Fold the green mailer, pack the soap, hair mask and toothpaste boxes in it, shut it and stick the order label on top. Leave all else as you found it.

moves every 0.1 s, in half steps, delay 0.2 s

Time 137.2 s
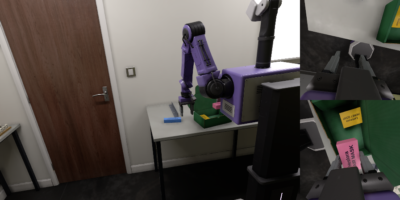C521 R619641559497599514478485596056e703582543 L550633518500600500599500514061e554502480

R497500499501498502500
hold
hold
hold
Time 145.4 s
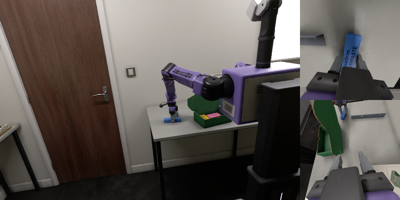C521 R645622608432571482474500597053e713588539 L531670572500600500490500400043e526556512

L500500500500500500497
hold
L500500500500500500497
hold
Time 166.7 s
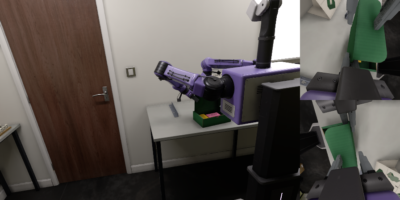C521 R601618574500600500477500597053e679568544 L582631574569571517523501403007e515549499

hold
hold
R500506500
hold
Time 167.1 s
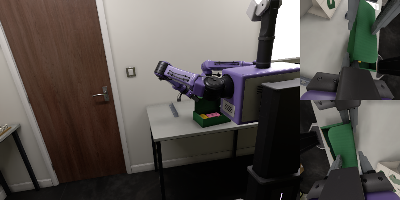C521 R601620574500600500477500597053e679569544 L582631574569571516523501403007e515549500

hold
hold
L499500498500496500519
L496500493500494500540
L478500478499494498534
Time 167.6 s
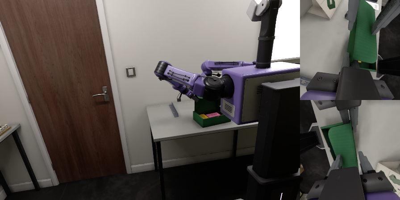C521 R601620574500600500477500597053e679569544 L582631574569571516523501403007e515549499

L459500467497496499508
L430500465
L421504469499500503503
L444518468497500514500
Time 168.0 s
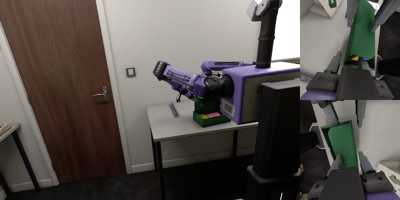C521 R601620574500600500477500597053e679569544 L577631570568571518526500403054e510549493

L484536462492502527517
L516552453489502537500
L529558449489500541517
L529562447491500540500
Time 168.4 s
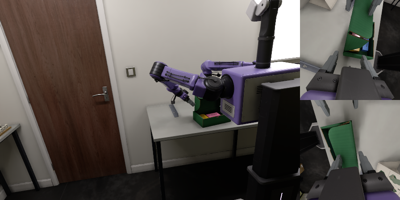C521 R601620574500600500477500597053e679569544 L569634565564575517526500403074e509547490

L527562448490500536503
L525562462494500523500
L523560477
L515550490
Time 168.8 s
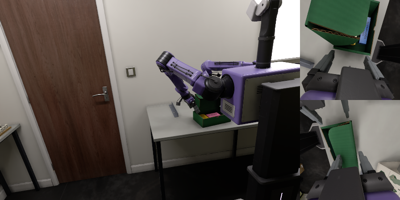C521 R601620574500600500477500597053e679569544 L574646555542590511526500403094e524535501

R502506499 L507536496
R508516480502496499500e517516503 L500526500e501510509
R516532456500494500500 L500520500e498518508
R520548441 L500520500e500514507
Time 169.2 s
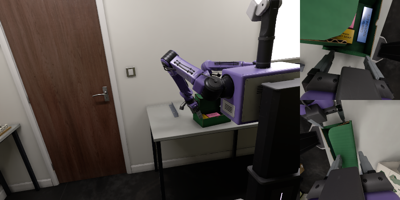C521 R601620574500600500477500597053e680570544 L577654553539591511526500403094e526538505

R519556439500498500500
R514544459
R507528481
hold
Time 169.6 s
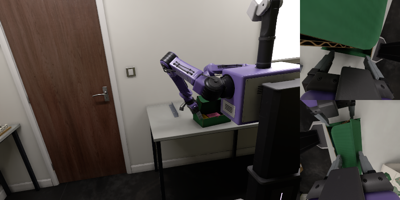C521 R604626564500600500475500597054e685573545 L577654553541591510526499403093e524539504

hold
hold
R502528496499502498508
R504550488500504500519
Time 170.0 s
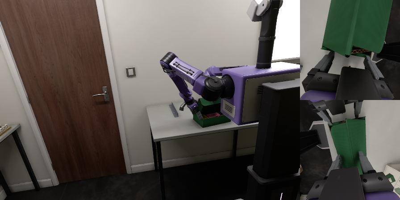C521 R604629561500600501475499597054e687574545 L577654553541591510526499403093e524540504

R505568482e509540496
R503566486500502500507
R502562492506500501500
R502554496512500504500
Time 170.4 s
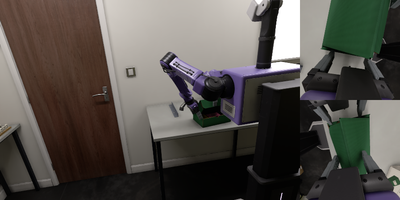C521 R605638558500600501477499597080e688579545 L577654553541591510526499403093e524540504

R501544497514500503500
R500534500511500502497
R500530500508500502509
R502528496508500502490e509520496
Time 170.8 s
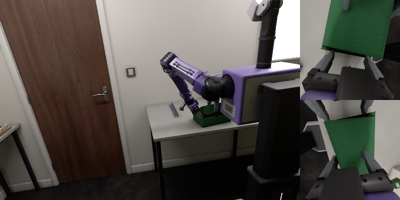C521 R606645557498600509477491597080e690582544 L577654553541591510526499403093e524540504

R503528493508500502500
R502528489504500502519
R505526482494500499500
R505522482488500496500
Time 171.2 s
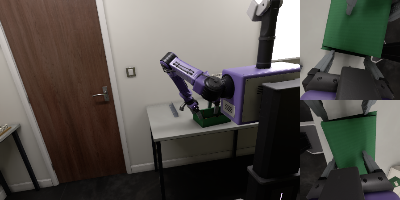C521 R606649555496599516477484596086e691585544 L577654553541591510526499403094e524539504

R503518483482500495500
R503514486481500496500
R500510493
R499506498492500498500
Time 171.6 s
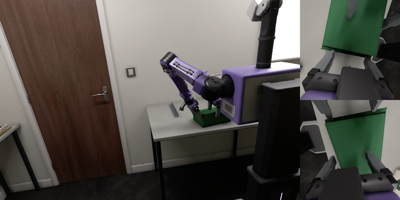C521 R607651553498599510477490597094e691586543 L577654553541591510526499403094e524539504

hold
hold
hold
R498510501497500499500
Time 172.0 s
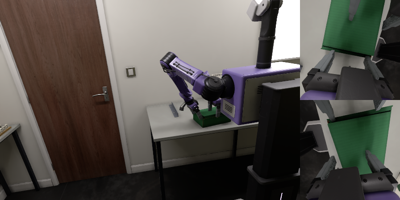C521 R607652552499600506477494597094e691586543 L577654553541591510526499403094e524539504

R500516500494500499500
R500520500
R499518503
R499512503
hold
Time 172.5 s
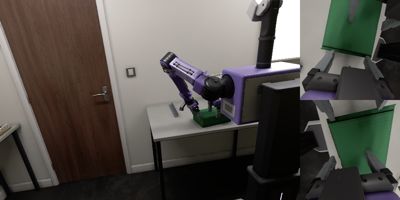C521 R607654552499600504477496597094e690587543 L577654553541591510526499403094e524539504

hold
R513474501500498500500e518492502
R531446499503496505487e544478504
R558434500512492514500e591476499
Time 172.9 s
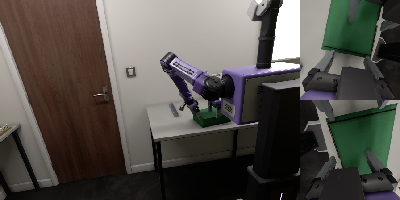C521 R607655552499600504477495597094e690587543 L577654553541591510526499403094e524539504

R582448500519486521489e630486485
R603472503524482525500e658504463
R616488504528480527490e671512438
R623498504530480526500e674514411
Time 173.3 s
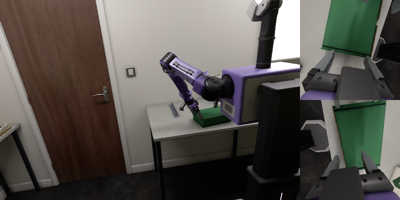C521 R620644551487598514471483594069e711584541 L577654553541591510526499403094e524540504

R625502503531482525489e675502387
R629502502531482525500e664486360
R631502501533482524489
R634500501533482524500
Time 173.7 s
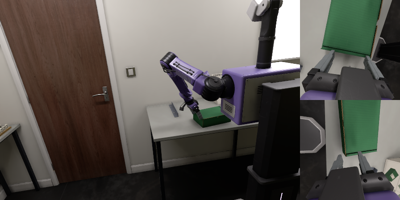C521 R639644551471592528465463586048e734586529 L577654553541591510526499403094e524539504

R635500503535484523496
R635500503535486523500
R629500502533486521500
R602500501527490515500
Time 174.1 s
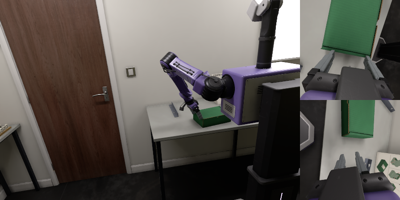C521 R663644551455579541464441572033e759578499 L577654553541591510526499403094e524540504

R570500504519492511500
R544500504514494507500
R536500503510496508500
R536500503511498505500
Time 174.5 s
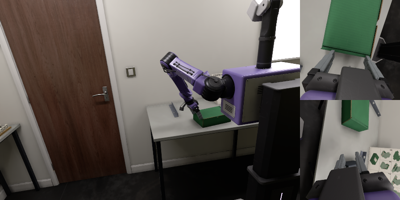C521 R681643550444566550466427559033e764564473 L577654553541591510526499403094e524539504

R538500503511498505500
R545500506513496505500
R571500505522494512500
R593498502530490516500
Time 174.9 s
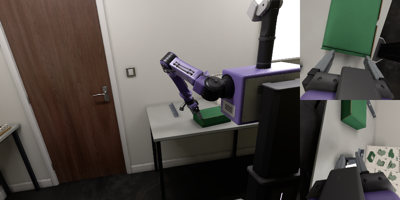C521 R687643550442561553467422554033e763559472 L577654553541591510526499403094e524539504

R610498498535488520500
R613502496538490520500
R601512497538490520500
R583520497534494518500
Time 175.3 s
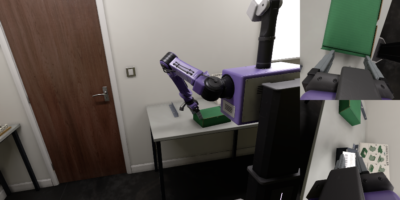C521 R704642551434545560472411537033e760547477 L577654553541591510526499403094e524539504

R552518499522496512500
R524512500512498507500
R507504503
hold
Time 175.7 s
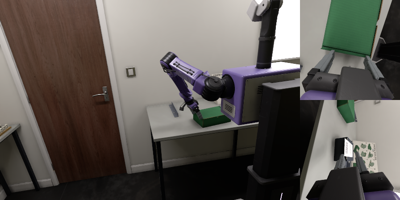C521 R718645550428527564480404518033e762554478 L577654553541591510526499403094e524539504

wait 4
R498502504
hold
hold
hold
R488512511
R477522520
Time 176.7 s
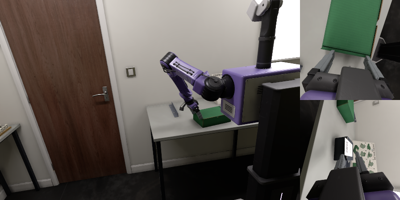C521 R718645550427526564481403517033e762556478 L577654553541591510526499403094e524539504

R464530532
R459528535500498500500
R457522536
R462514533502498499486
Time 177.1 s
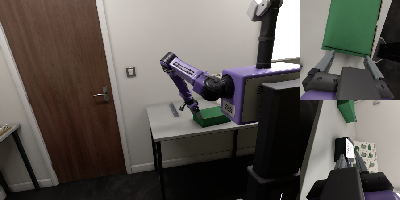C521 R715648553427526564481403517033e763560480 L577654553541591510526499403094e524539504

R474502522
R486490512
hold
hold
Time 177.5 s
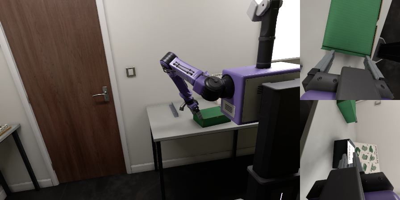C521 R708651558426525563481403516019e763565482 L577654553541591510526499403094e524539504

hold
R499500503500500500480
hold
hold
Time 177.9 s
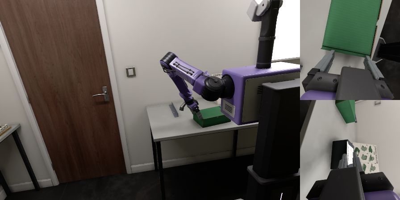C521 R708650558427525563480403516019e763565482 L577654553541591510526499403094e524539504

hold
hold
hold
hold
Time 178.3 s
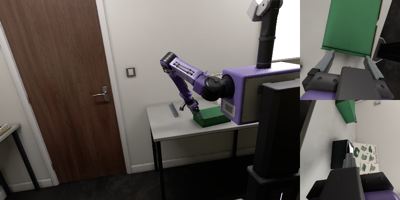C521 R708650558427525563480403516000e763565482 L577654553541591510526499403094e524539504

R499466503e498464494
R499430503497500499500
R499400503493500500500
R494394502488498501500
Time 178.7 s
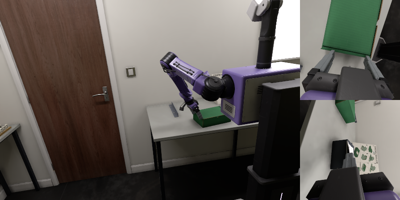C521 R708648558427525563481403516000e763564482 L577654553541591510526499403094e524539504

R479396502484498501500
R459404504482498502500e471414479
R423432508481498503500
R393462509479498502500
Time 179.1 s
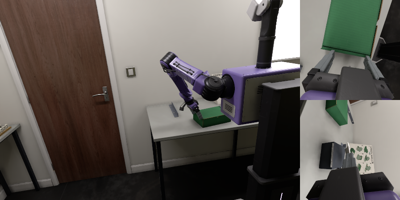C521 R707630558426529561480404522000e761547476 L577654553541591510526499403094e524539505

R371486512479500502500
R365496511479500502500
R361502512479500502500
R361504512479500502500
